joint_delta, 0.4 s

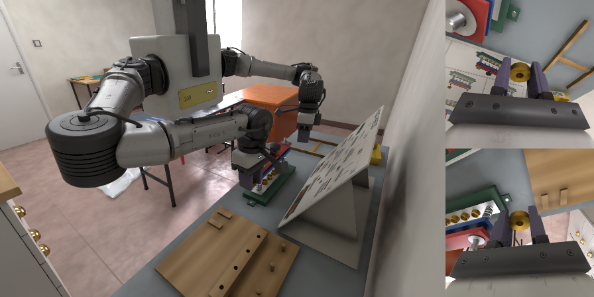R joints 81 46 -92 120 80 -86 -99, 434 -180 122, 0 0 -100, -11 -99 0, 29. L joints 75 43 -83 116 78 -92 86, 454 166 126, 0 0 -100, -23 97 0, 29. Torso joints 310. Base. Camera 676 -587 472, -56 68 -47, 78 62 -4

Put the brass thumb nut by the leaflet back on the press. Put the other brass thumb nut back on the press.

R555404525508568459447471 L543426527542556447713472 B500500500
